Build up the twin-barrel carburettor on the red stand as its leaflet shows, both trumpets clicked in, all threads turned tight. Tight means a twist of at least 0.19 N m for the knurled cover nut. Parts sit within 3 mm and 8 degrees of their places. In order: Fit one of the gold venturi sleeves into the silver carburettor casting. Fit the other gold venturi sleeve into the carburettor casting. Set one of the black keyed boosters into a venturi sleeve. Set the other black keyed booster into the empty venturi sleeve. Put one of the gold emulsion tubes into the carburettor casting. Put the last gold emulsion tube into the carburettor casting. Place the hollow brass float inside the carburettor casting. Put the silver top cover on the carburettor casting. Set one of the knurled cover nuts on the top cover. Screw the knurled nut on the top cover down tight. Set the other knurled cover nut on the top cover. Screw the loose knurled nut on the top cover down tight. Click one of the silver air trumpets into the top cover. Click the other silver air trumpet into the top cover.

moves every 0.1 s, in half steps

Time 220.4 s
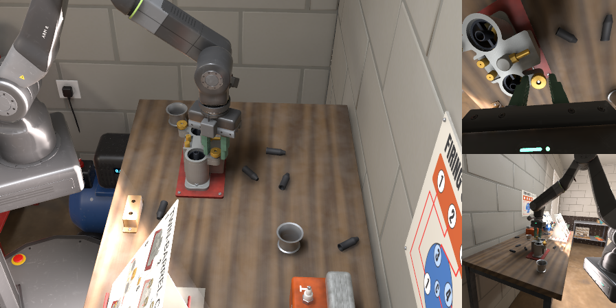C541 R488727511500600500596500472033e423606533

R498498502500388500500
R498498502500388500500
R498498502500388500500
R498498500500388500500
R498500500500388500500
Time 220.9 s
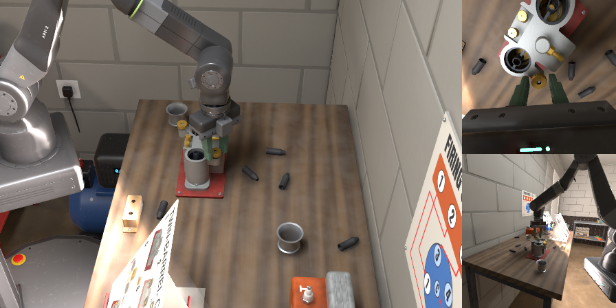C541 R488727511500600500579500561033e423606533

R496500501500388500500
R498498502500388500500
R498498502500388500500
R498498500500388500500
R496498499500388500500
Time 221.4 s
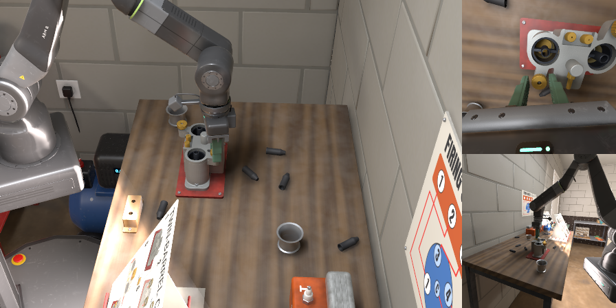C541 R488727511500600500477500597033e423606533

R498498500500388500500
R498498502500388500500
R498498502500388498500
R498498502500388498500
R498498500500388500500
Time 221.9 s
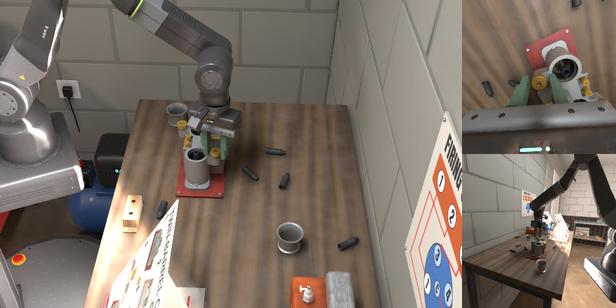C541 R488727511500600500404500529033e423606533

R498498500498386500500
R498500502500386500500
R496498501500388500500
R498498500500388500500
R498498502500388500500
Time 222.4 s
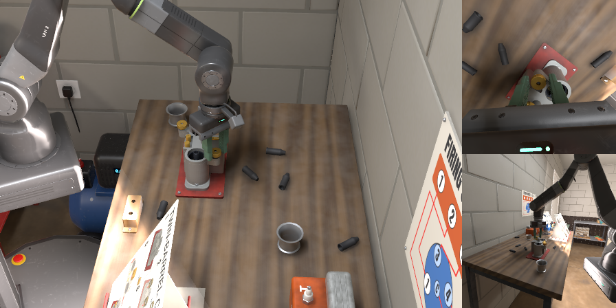C541 R488727511500600500428500431033e423606533

R498498502500396500492
R498498502500436498500
R498498500
R496498499500498500492
R496498499500510500500
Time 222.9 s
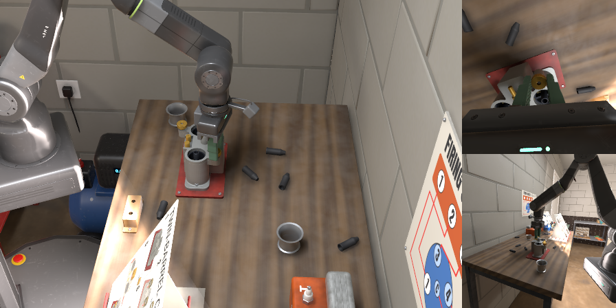C541 R488727511500600500469500405025e423606534

R496498499500544500492
R496498499500580500500
R496498499500600500500
R496498499500606500500
R498498500500608500500
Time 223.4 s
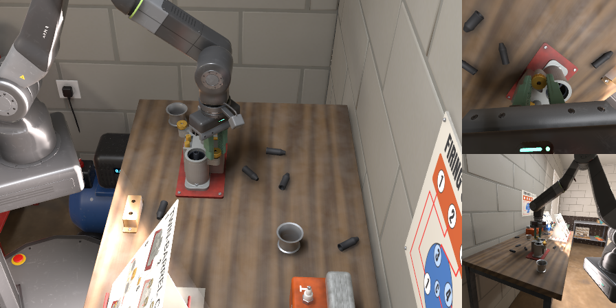C541 R488727511500600500416500446025e423606534

R498498500500608500500
R498498500500608500500
R498498500500606500500
R498498500500606500500
R498498500500606500500
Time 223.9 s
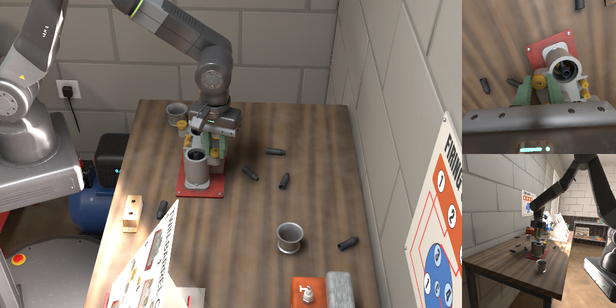C541 R488727511500600500409500542025e423606534

R498498500500606500500
R498498500500606500500
R498498500500606500500
R498498500500606500500
R498498500500606500500
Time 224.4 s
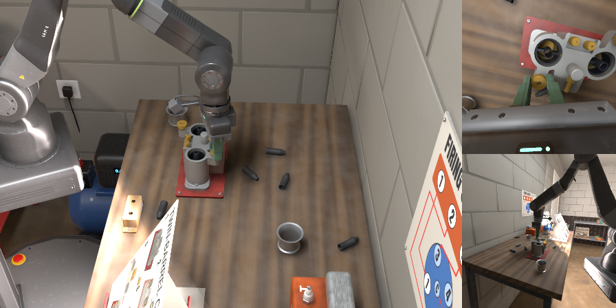C541 R488727511500600500485500599025e423606533

R498498500500606500500
R498498500500606500500
R498498500500606500500
R498498498500606500500
R498498498500606500500
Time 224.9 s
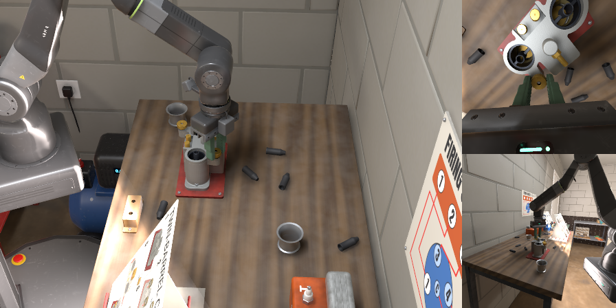C541 R488727511500600500574500567025e423606533

R498498498500606500500
R498498498500606500500
R498498498498606500500
R498498498498606500500
R498498498500606500500
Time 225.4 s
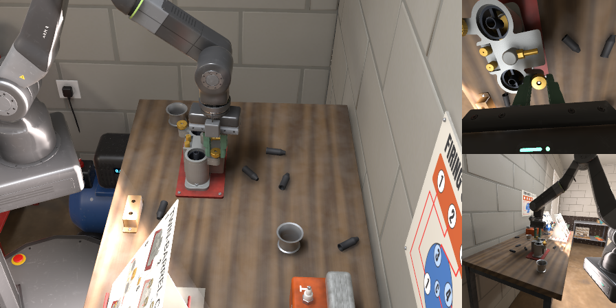C541 R488727511500600500597500475025e423606534

R498498498500600500500
R498498500500564500500
hold
hold
R500498500500502498500
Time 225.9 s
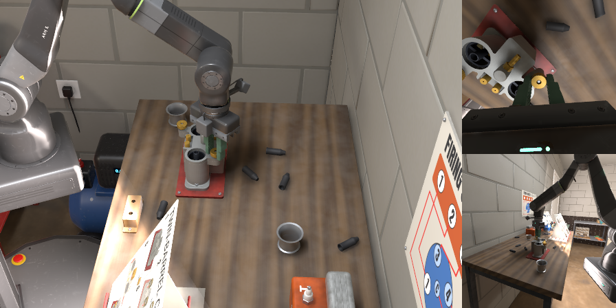C541 R488727511500600500575500434024e423606533

hold
hold
R500498502498518500500
R500498502498534500500
R500498500500528500500
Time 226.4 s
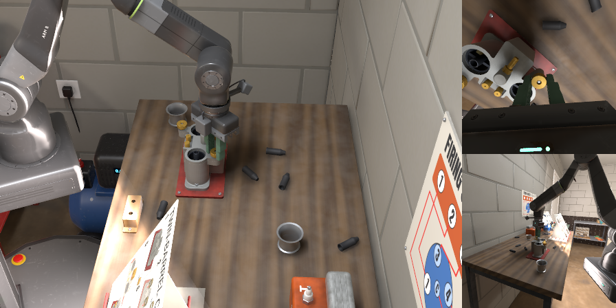C541 R488727511500600500566500425025e423606534

hold
hold
R498498500500504498510
R498498500500502498509
R498498500500502500500
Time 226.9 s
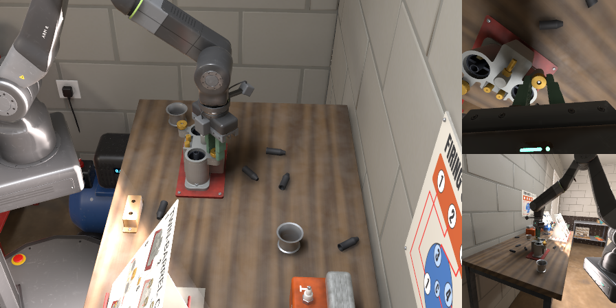C541 R488727511500600500563500422033e423606533

hold
hold
hold
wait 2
R498472502
R503446496501502496540
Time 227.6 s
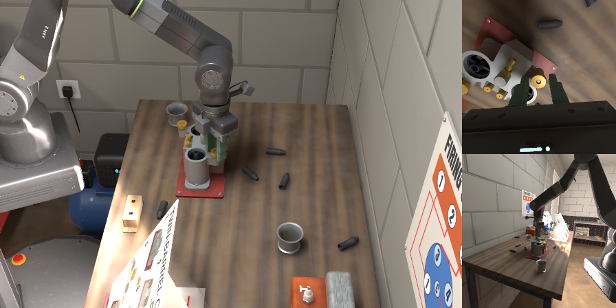C541 R488725511500600500562500421033e422606533

R518442474504510482540
R538462449510520469540
R548492434513524463540
R552518431514526460534
R554532429514528458500
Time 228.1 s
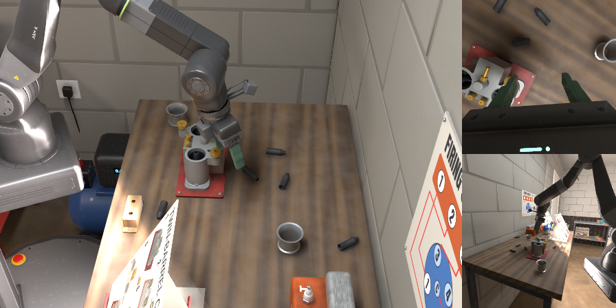C541 R498719498527596507546493412078e418604526

R555534425514528456500
R553532423514528456500
R551528426512526457500
R545524436512524461500
R538520443511522465500
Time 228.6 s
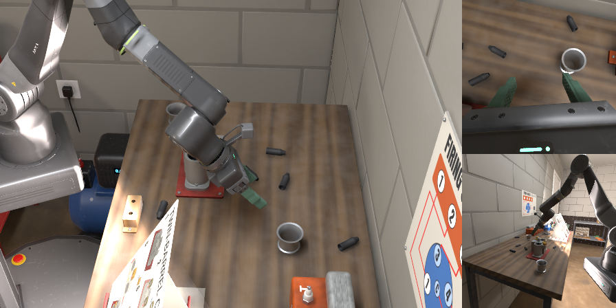C541 R512728478563578507520492402078e425612511

R534518448510520469500
R533518450510518471500
R531516454510516473500
R528514456508516473500
R521510467505512478500
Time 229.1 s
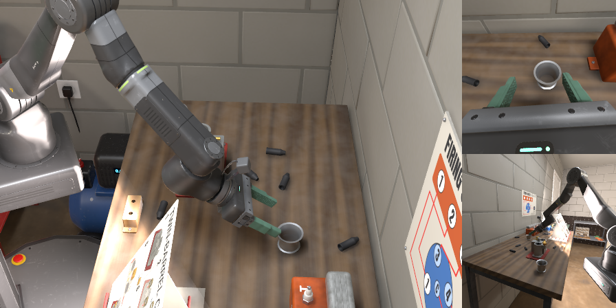C541 R521733465580560501503498400078e430621496

R513504478504508486500
R505500491
hold
R500498502500500498500
hold
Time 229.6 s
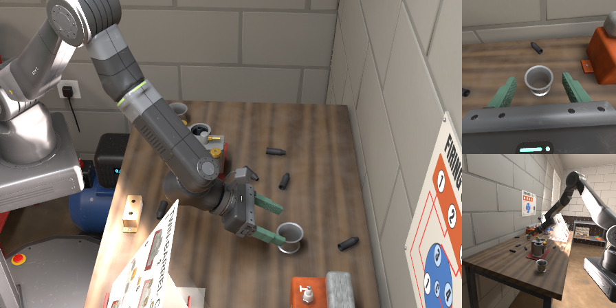C541 R524734461585553498498500400078e431624493

hold
R504520503
R512538504
R516544502
R514538502
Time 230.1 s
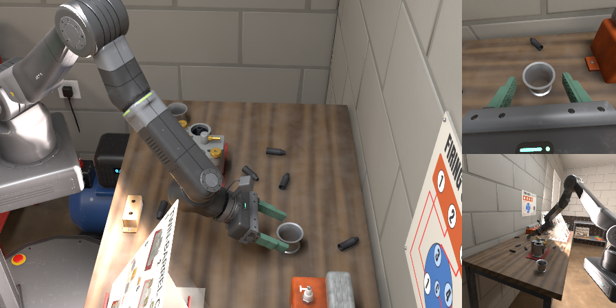C541 R526741461585553498498500400078e434629490

R510532501
R508526501
R504514501
R500504502
R498498502
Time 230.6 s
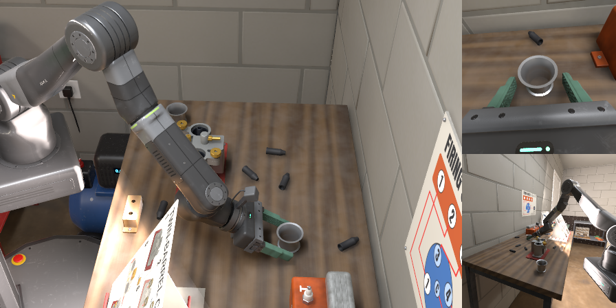C541 R528747461585553498498500400078e438634488

R498498502500500500460
R498498502500500500460
R498498502500500500460
hold
R498498500500500500460
R498498500500500500460
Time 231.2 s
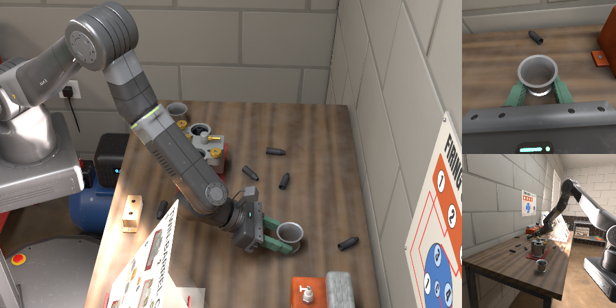C541 R528747461585553498498500400042e438634488

R498498502500500500490
R498498502500500500490
R498498502500500500490
hold
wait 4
R498472502
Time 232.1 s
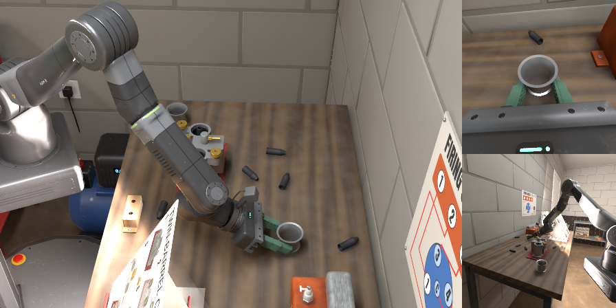C541 R528746461585553498498500400042e438634488

R495446503
R481428520
R462426537500498500500
R446438553500496500500
R435456564500494500500
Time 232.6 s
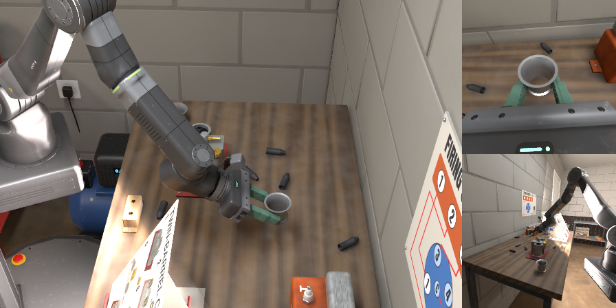C541 R520730470585553500500500400042e428620497

R430466569500494500500
R429468571500494500500
R429468573500494500500
R429468571500494500500
R427468571500494500500
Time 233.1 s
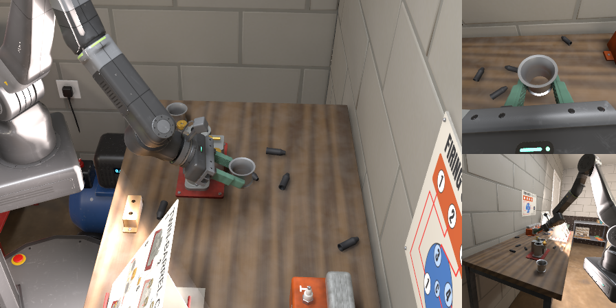C541 R501721489584553504505500400042e415607507

R427468571502494500500
R429468571502494500500
R429468571500494500500
R431472571
R434482567500496500500
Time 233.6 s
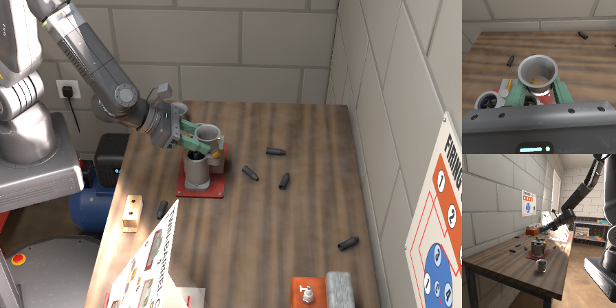C541 R482713508584553507509500400042e398597519

R451510550500494500500
R470534530
R488546512
R497540504
R500522500
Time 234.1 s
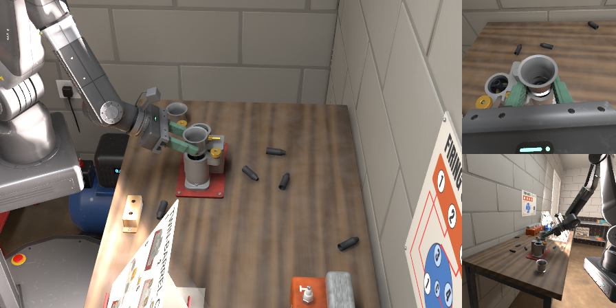C541 R476722513584554509511500401042e402599515

R498506502
hold
hold
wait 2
R500500502
hold
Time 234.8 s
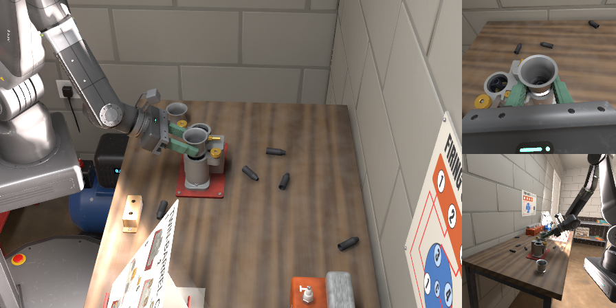C541 R476722513584553509511500401042e403600515

hold
hold
R500500500
R500504500
R500508500
R500510500
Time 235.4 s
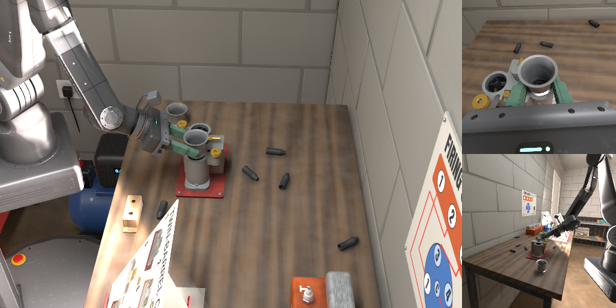C541 R477723513584553509511500401042e405600513

R500510500
R498510502
R498506502500500498500
hold
hold
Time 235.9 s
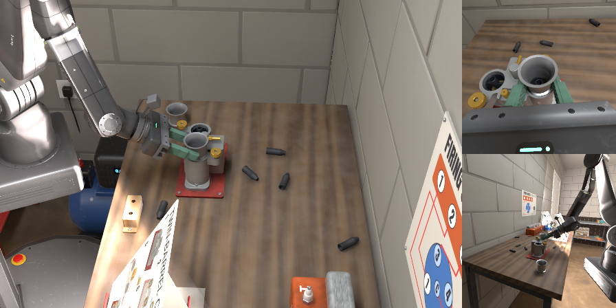C541 R477725513585553509511500401042e407602511

hold
R500504502
R500508502
R500512502
R502516502
R502520502
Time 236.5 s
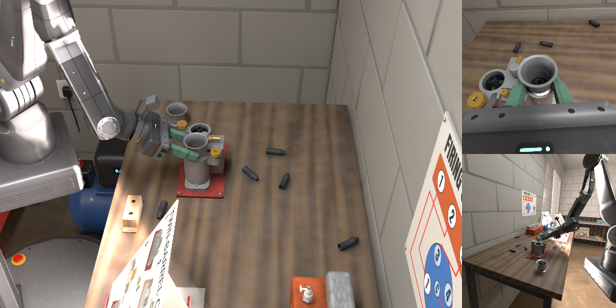C541 R477726513585551509511500401042e409603509

R504520503
R504522503
hold
hold
R502514502
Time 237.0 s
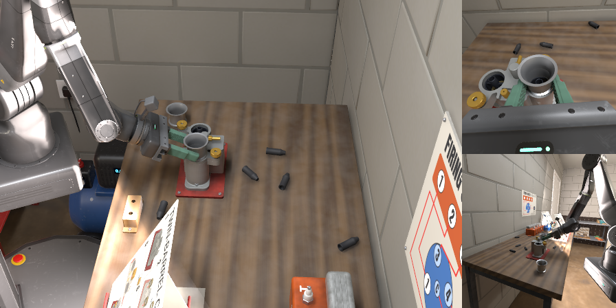C541 R477726513586550509511500401041e410604508

R502508502
R500502502
R500496502
R500494502
hold
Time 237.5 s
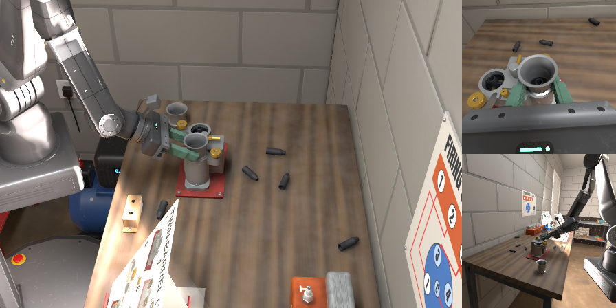C541 R477726513584553509510500401041e408602511

hold
R500496502
R500498502500500500510
hold
hold
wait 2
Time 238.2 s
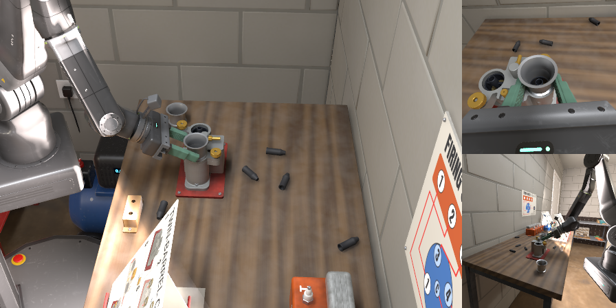C541 R477725513584553509511500401051e407602511

hold
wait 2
R482490499
R468480498
R462470499
R467464501500498500527
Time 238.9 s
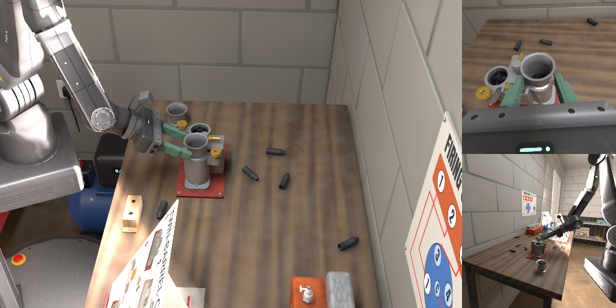C541 R472722512584553509511500401051e401599514

R477448517500492500500
R487436537500486500500
R489456563500476500500
R486484583500468500500
R483500591500464500500
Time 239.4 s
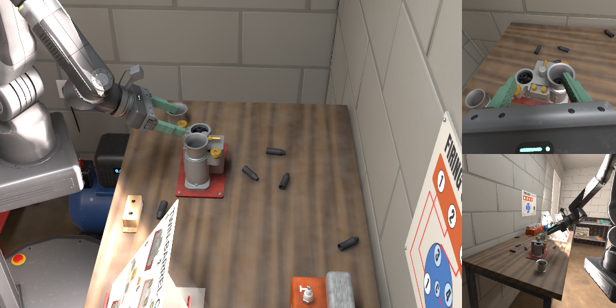C541 R467711525581553523528500404078e386593527

R481502592500462500500
R481500590500462500500
R481500590500462500500
R479502590500462500500
R480506588500464500500
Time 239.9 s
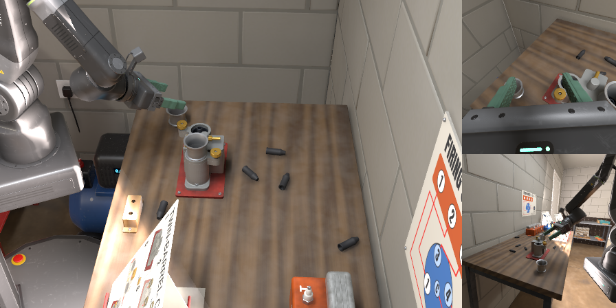C541 R462711549569553550559500419078e388593531

R480520582500466500500
R483534574502468500500
R488546557502476500500
R491554537500484500500
R493560519500492500500
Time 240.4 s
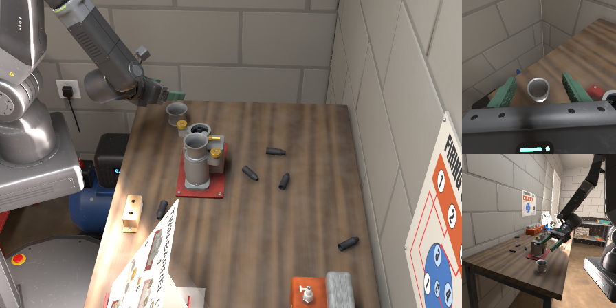C541 R458721566554553565577500436078e405598531

R497562510500496500500
R497554504
R498542502
R498524500
hold
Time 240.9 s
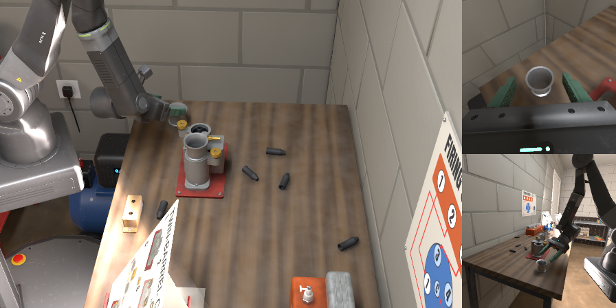C541 R458734568553553566578500437078e425608525

hold
hold
R501520506
R506540513
R510544514
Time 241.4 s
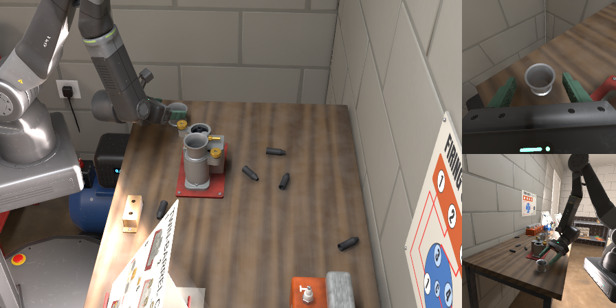C541 R459738569553553566578500437078e431613525

R508538513
R507534511
R505528509
R501516506
hold
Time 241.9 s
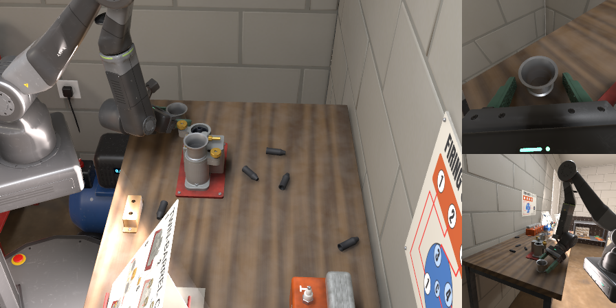C541 R461746571553553566578500437078e442622524

hold
R498498500500500500460
R498498500500500500460
R498500500500500500460
hold
R498498500500500500460
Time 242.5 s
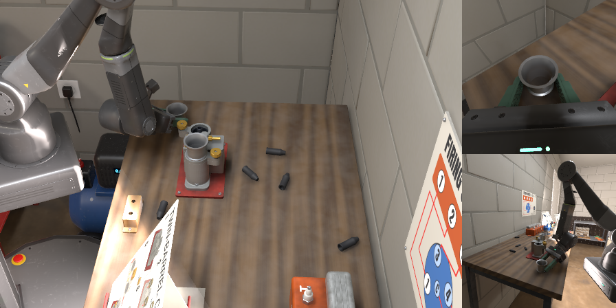C541 R461747571553553566578500437044e442622524

R498498502500500500460
R498498502500500498490
R498500502500500498490
R500500500500500500490
hold
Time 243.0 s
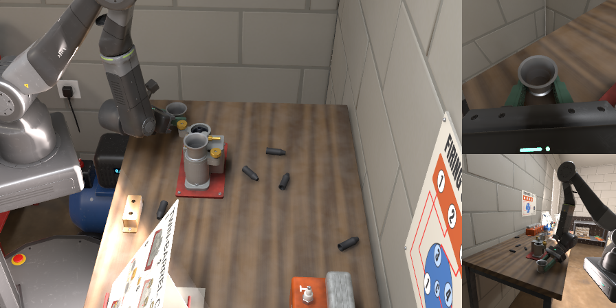C541 R461747571553553566578500437041e442622524

R498498500
hold
hold
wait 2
R498472502
R500442500
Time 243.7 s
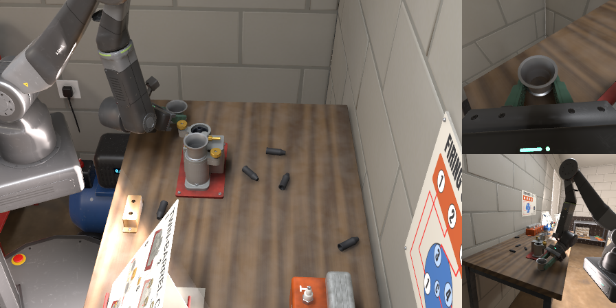C541 R461743571553553566578500437041e440620524

R504416488500506500500
R512406473500512500500
R523412449500522500500
R534428428500530500500
R540444417500536500500
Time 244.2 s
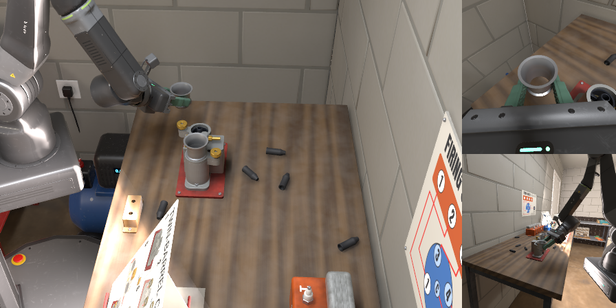C541 R467721559564553555565501424041e409599529

R543452413500538500500
R543458413500538500500
R540468415498536500500
R532496432498530500500
R521526454500522500500
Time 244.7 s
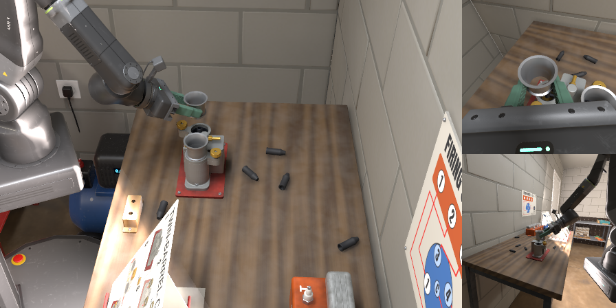C541 R477715538578554533539500408041e397595528

R511544477
R503542492
R500526500
hold
hold
